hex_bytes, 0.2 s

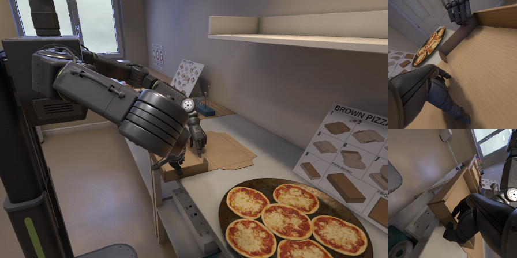R -55 485 723, 32 93 14, -41 0 91, 6, tips 14 24 91, 15 50 91, 6 37 63, -9 34 56, -18 33 50. L 10 509 926, 1 100 0, -42 0 91, 61, tips 13 11 103, 13 -89 104, 5 -37 62, -8 -34 55, -18 -33 50. Base. Camera 1380, 0 40 92, 100 0 0

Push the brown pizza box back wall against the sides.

80D7F8821800800800FD98058138008007DD8018008008008008008008008008008008008008008008006AF800800800800800800800800800800800800800800800800800800
